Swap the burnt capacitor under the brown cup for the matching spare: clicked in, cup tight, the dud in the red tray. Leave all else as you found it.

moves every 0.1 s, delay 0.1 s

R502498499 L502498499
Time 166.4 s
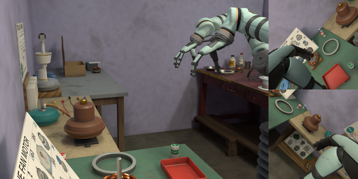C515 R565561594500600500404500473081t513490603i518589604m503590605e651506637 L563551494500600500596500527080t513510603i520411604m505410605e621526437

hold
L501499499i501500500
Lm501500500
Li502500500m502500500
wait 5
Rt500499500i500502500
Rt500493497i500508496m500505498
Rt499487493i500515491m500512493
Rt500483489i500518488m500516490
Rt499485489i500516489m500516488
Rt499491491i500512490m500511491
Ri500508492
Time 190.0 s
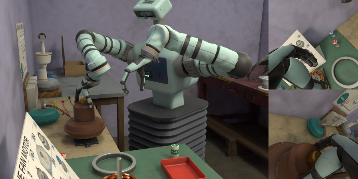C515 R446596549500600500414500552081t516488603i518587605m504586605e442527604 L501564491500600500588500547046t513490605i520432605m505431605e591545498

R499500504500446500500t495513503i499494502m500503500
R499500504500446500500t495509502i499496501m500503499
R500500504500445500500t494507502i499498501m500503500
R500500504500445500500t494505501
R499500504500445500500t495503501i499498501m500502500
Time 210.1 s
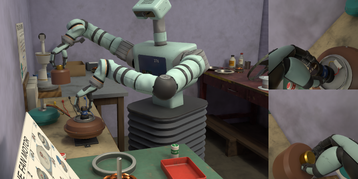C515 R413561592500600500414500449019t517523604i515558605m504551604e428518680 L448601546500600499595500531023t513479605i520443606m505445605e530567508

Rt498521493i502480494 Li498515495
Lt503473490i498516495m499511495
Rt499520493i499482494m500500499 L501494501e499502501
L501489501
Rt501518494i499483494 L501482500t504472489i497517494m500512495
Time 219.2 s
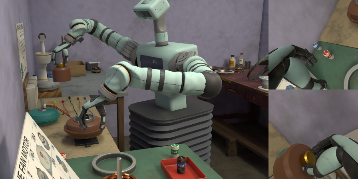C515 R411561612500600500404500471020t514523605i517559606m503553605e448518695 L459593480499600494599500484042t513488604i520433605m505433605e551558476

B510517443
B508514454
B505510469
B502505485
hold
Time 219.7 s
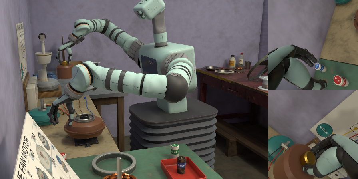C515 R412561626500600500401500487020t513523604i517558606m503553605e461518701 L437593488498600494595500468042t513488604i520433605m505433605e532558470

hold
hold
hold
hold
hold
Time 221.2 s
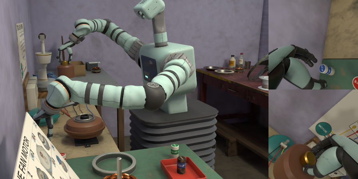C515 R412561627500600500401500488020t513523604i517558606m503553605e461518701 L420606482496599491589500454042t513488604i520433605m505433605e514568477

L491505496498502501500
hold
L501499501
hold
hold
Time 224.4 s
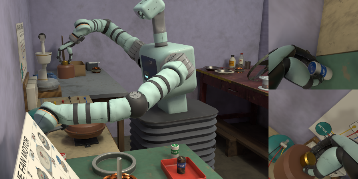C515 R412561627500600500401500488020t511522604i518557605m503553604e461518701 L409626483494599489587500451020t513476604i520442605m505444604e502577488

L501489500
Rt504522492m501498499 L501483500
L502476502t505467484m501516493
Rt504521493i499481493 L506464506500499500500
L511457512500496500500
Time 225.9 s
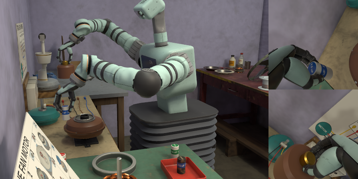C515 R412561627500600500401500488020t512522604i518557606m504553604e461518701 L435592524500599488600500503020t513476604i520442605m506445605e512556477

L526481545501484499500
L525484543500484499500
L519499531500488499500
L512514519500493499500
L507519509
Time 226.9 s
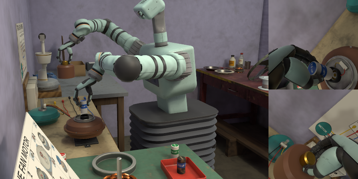C515 R412561627500600500401500488020t512522604i518557606m504553604e461518701 L448594546504599488595500531020t513476604i520442605m506445605e496546489

hold
hold
L502501499501500502500
Rt506523492m500498500 L502503498503500503500
L503503498503500502500
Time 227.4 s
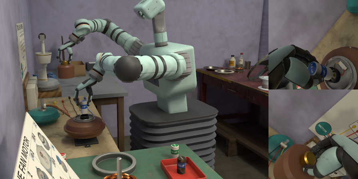C515 R412561628500600500401500488020t513522604i518558606m504553604e461518701 L448595546502600490595501531020t513477604i520443605m505445605e497547487

L503503499501500502500
Rt504522492 L502504500
Rt503522493i499482494m500499500 L501504501
Rt502521493 L501504500
L501504500
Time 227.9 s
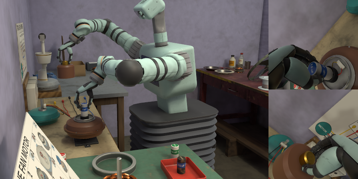C515 R412561628500600500401500488020t515522605i518558606m504552605e461518701 L448597546500600491595503531020t513477604i520443605m505445605e498549487

Rt502520494i499483495m500500499 L501503500
Rt502519494 L501503500
Ri498484495 L502504499
Ri498482494 L502504499
Rt503520494i498481493 L501504500
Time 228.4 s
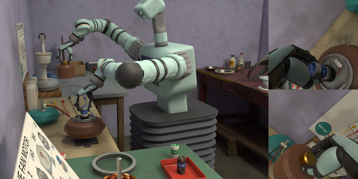C515 R412561628500600500401500488021t513523604i518558606m504553604e461518701 L448600546500600491595503531020t513477604i520443605m505445605e498551487

Rt504523492i499479492m500498499 L501504500
L501505500t503474490i498516495
Rt504525491i500479492m500497500 L501507500t504471487i498518494m500513494
Rt503526490i500478492 L501508499t505468485i497519493m500515494
L501510499t505466484i497520493m499515493
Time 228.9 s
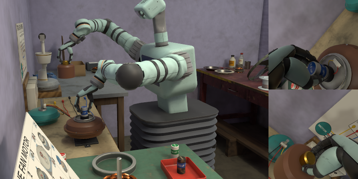C515 R413561628500600500401500488020t514522604i517558605m503552604e461518701 L448601546499600491595503531020t512477604i521443605m505445605e498552487

Rt502525491m500499499 Lt505466483i497518493m499516492
Rt502523492i500480493 Li497518494
Rt502522493i500481494
Rt503521493i500482494m501500500 L501509499501500499500
Rt503520493
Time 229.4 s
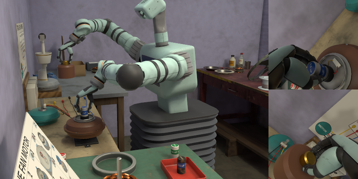C515 R413561628500600500401500488020t513522604i518558606m503552604e461518701 L448602546499600491595504531020t512476603i519443605m505445604e498553487

Rt503520494
Rm500499500 L501508499
Rt503521493i499481493 L501504499
L501499499
L501496499
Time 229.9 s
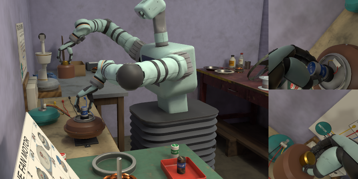C515 R412562628500600500401500488020t513522604i518558606m504553605e461518701 L448601546500600492595503531020t512477603i519443605m505445604e498553487

L502495499
L502494500
hold
hold
L502498500
hold
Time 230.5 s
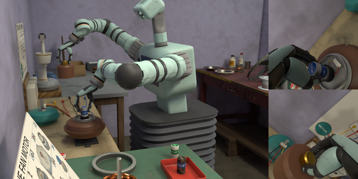C515 R412561627500600500401500488020t513522604i518558605m504553605e461518701 L448601546500600492595502531020t512477604i519443605m505445604e498552487

hold
hold
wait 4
R502498498500499500500 Lt504467485m499516493
R506499490500496500500 Lt502483495i499509498m500508497
R511500479500491500500 L501497500t500501500i500499500m501500500
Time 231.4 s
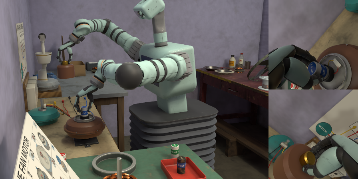C515 R413562626500600500401500485020t513522604i518558605m504553605e461517701 L448601546500600492595503531020t512477604i519442605m504445605e498552487

R516500467500486500500 L501487499m501499500
R519500460500483500500 L502474499t500501500i500498500m500498500
R521500458500482501500 L502464499t500501500i500498500m500498500
R521501458499482501500 L502459497t500503500i500497500m500497500
R520501457499481500500 L506462485500501500500t500509500i500491500m500491500
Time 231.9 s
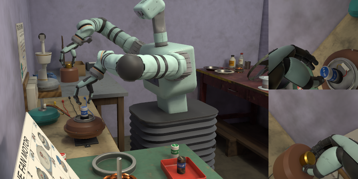C515 R421563607500600501409500459020t513522604i518558605m504553605e455516692 L448589545500600492595503531025t512479604i520440605m505442605e499545487

R520501457499481499500 L511469472501503500500t501511500i500490500m500489500
R521502456499481500500 L514479461501504499500i500494500
R521502456499481500500e488499468 L516486454501504499500
R521502456499482500500 L517489452502504500500
R521503457499482500500t503522493i499480493m500498499 L518490452501504500500
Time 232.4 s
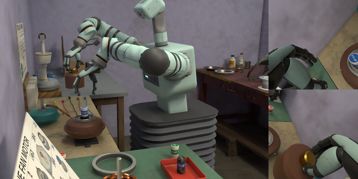C515 R431565583500600501429500429020t513522604i518558605m504553605e447515676 L454576526500600494597502525046t513490604i520431605m505431605e518538475

R520504459499481500500 L517490453501504500500
R519504459499481500500 L516490454501504500500
R519504459499481500500 L516490453501504500500
R519505460499482500500 L517489453501504499500
R516511466499483500500 L517489453501504499500
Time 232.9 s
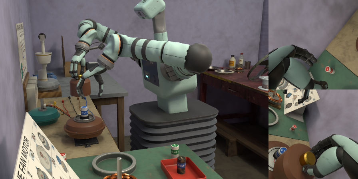C515 R442568559500600501459501409020t513522605i518558605m503553604e442517656 L463572499499600497598501517047t513490604i520431605m505431605e550535470

R512519475499484500500 L517490454501504500500
R506527488499486500500 L516489454501504500500
R502533498499489500500 L515489456501504500500
R500532502499491500500 L513491464500504500500
R500527502499493500500 L510493473500503500500
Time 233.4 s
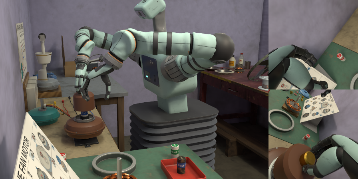C515 R446582549500600501484501401020t513522605i518558605m503553604e438527645 L471567473499600500600501510047t513491604i520431605m505431605e568528475

R501518501499496500500 L506496486
R501509501 L503498497
R501506502
R501505502
R500502502
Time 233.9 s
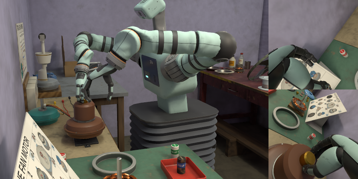C515 R446591549500600500489500401020t513522605i518558605m503553604e437534644 L473566467499600500600501508047t513491604i520431605m505431605e570527476

hold
hold
R503500501500506501500
R505500501501513501500
R505500502501523500500
R504500502500532499500
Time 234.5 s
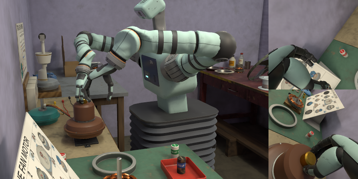C515 R446591549499600500479500402020t510523604i518558605m503553604e437532643 L473566468500600500600500508047t513491604i520431605m505431605e570527476

R503500501500540500500
R503500501500545500500t508521493
R503500501500547500500
R502500500501548501500t509522492
R502500500501548501500
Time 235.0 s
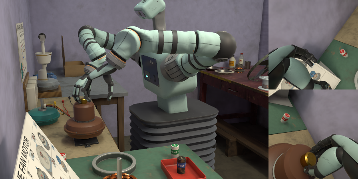C515 R447591549500600500413500451020t509523604i518557605m503553604e445523626 L473566468500600500600500508047t513491604i520431605m505431605e570527476

R502500500500548501500t509524491
R501500499500548500500t509525491i499480493m500497499e522502463
R501500499500548500500t510526490
R500500500500548501500i499479492
R500500500500547501500t510526491e519512472
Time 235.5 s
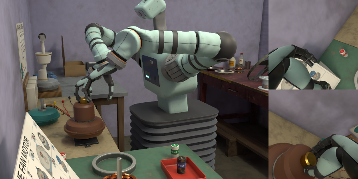C515 R447591550500600500405500531020t510522604i517557605m503553604e454522611 L473566468500600500600500508047t513491604i520431605m505431605e569527476

R500499499500543501500t510526491i500480493m500498500
R499500500500537500500t507519494i500485495e510519482 Le499501499
R499500500500527500500t502507499i500495499m500499500e504520489
R498500500500516501500t500499500i499500500m500500499
R498499501500502501500t500499500i499501500m500501500
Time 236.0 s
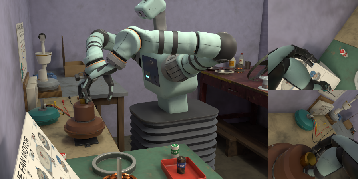C515 R448591549500600501450500587021t510522604i517557605m503553605e461530600 L473566467499600500600501508047t513491604i520431605m505431605e569527476

R499498501499489500500t502498500i500502500m500502500
R500498501499476500500t502498500i500502500m500503500
R499498501500465500500t503495500i500506500m500507500
R500498502500457500500t503489500i500511500m501514500e484492520
R501498502500452500500t503485500i500515500m501517501
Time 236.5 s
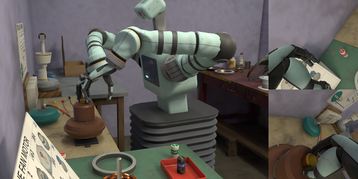C515 R447591549500600500427500568029t510517604i517561605m502557604e458527604 L473566467500600500600500508047t513491604i520431605m505431605e569527476

R501498502500450500500t502484500i501517500m501518501
R501498502500449500500t501483500i501517500m500518501e476501534
R501498502500449499500t500484498i501517497m500518499
R501499501500450499500t500483495i500517494m500518496
R500499501500450499500t500484492i500517490m500516493
